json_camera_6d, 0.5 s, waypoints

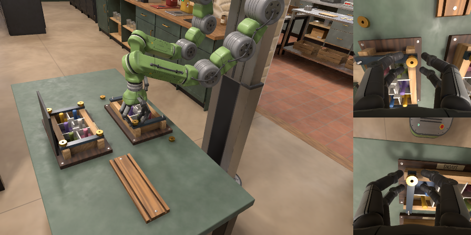R -199 -145 1284, -8 83 55, 64 47 -61, 36, tips 18 -26 147, 18 26 147, -18 26 147, -18 -25 146. L -174 10 1048, -9 83 55, -87 21 -45, 36, tips 18 26 147, 18 -26 147, -18 -25 147, -18 26 147. Base. Camera 697, 9 -83 -55
{"right": {"position": [-0.199, -0.145, 1.284], "rotation": [0.763, -0.301, 0.572, 0.640, 0.468, -0.609], "gripper": 0.036, "thumb": [0.018, -0.026, 0.147], "index": [0.018, 0.026, 0.147], "middle": [-0.018, 0.026, 0.147], "ring": [-0.018, -0.025, 0.146]}, "left": {"position": [-0.174, 0.010, 1.048], "rotation": [0.488, 0.518, -0.703, -0.868, 0.208, -0.450], "gripper": 0.036, "thumb": [0.018, 0.026, 0.147], "index": [0.018, -0.026, 0.147], "middle": [-0.018, -0.025, 0.147], "ring": [-0.018, 0.026, 0.147]}, "base": [0.000, 0.000, 0.000]}

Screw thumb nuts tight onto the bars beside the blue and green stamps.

{"right": {"position": [-0.200, -0.146, 1.284], "rotation": [-0.302, -0.550, 0.778, 0.949, -0.094, 0.302], "gripper": 0.036, "thumb": [0.018, -0.026, 0.147], "index": [0.018, 0.027, 0.147], "middle": [-0.018, 0.026, 0.147], "ring": [-0.018, -0.025, 0.146]}, "left": {"position": [-0.174, 0.010, 1.048], "rotation": [0.989, -0.001, 0.151, 0.126, 0.556, -0.822], "gripper": 0.036, "thumb": [0.018, 0.026, 0.147], "index": [0.018, -0.026, 0.147], "middle": [-0.018, -0.026, 0.147], "ring": [-0.018, 0.026, 0.146]}, "base": [0.000, 0.000, 0.000]}
